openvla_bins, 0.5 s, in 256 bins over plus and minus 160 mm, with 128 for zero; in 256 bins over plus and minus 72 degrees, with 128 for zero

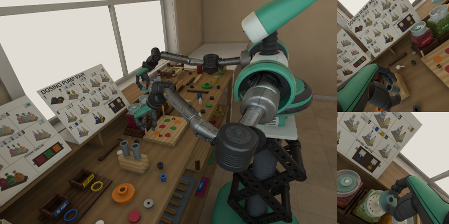R -148 -154 1220, 11 86 49, -90 -12 41, 23, tips 16 29 124, 23 68 125, 6 67 125, -10 43 56, -22 42 51. L -86 66 857, 11 87 49, 90 11 -41, 31, tips 15 -24 124, 24 -70 125, 6 -70 125, -10 -40 66, -21 -39 59. Base. Camera 670, -10 -87 -48

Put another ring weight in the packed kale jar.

125 130 125 128 128 128 21 128 128 128 128 128 128 128 127 128 128 128 128 128 128 128 128 128 128 128 128 128 84 128 128 128 128 128 128 128 128 128 128 128 128 128 128 128 128 128 128
